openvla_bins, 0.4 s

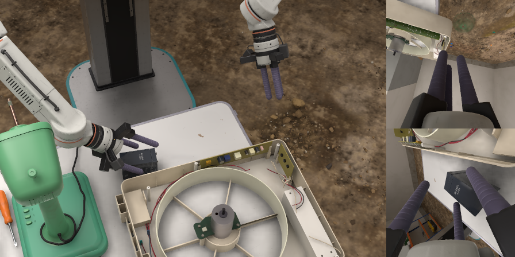R -140 70 1530, 71 30 64, -17 95 -26, 85. L 233 -96 1543, 23 94 26, 69 -34 64, 24. Camera 1353, 3 -60 -80

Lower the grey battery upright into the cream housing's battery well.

128 131 134 129 127 128 99 128 128 128 128 128 128 54
